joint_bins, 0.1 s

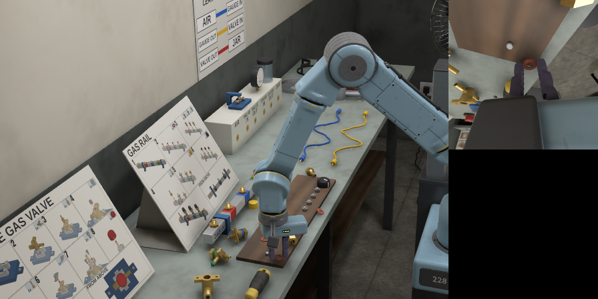R joints 64 40 -5 116 1 28 67, 234 -424 33, 0 0 -100, -52 85 0, 21. Torso joints 530. Base. Camera 1588 69 925, -84 -38 -39, -39 92 -5

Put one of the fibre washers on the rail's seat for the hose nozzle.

135 127 132 117 117 142 107 66 128 128 128 128
